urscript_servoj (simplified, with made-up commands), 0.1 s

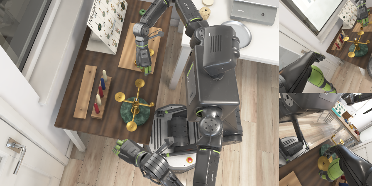R joints 93 72 -99 130 115 -60 -54, 295 -183 186, 1 -1 -100, -21 98 -1, 45, tips 15 17 124, 24 77 125, 7 77 125, -10 43 56, -22 42 51. L joints 72 80 -29 115 108 -93 0, 361 323 400, 0 0 -100, -76 64 0, 96, tips 15 12 123, 21 -106 124, 4 -106 125, -13 -107 122, -28 -104 102. Torso joints 408. Base. Camera 382 533 1448, -4 -41 -91, -100 -1 5
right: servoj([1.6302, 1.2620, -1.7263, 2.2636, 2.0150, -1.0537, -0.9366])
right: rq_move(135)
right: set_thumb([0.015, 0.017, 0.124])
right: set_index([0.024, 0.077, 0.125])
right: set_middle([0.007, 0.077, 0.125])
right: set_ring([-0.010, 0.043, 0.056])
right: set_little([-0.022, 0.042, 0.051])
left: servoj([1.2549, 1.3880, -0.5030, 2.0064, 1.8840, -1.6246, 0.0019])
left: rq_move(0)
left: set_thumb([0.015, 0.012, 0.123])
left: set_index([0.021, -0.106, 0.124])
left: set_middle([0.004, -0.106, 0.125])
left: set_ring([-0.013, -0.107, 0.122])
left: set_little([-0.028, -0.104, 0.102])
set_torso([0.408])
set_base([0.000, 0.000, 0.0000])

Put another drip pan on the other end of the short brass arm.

right: servoj([1.6890, 1.1060, -1.7298, 2.3000, 2.0129, -1.0018, -0.7920])
right: rq_move(174)
right: set_thumb([0.016, 0.037, 0.120])
right: set_index([0.023, 0.067, 0.123])
right: set_middle([0.006, 0.066, 0.122])
right: set_little([-0.021, 0.042, 0.052])
left: servoj([1.2688, 1.3780, -0.5034, 1.9985, 1.8837, -1.6395, 0.0066])
set_torso([0.404])
set_base([0.000, 0.000, 0.0003])
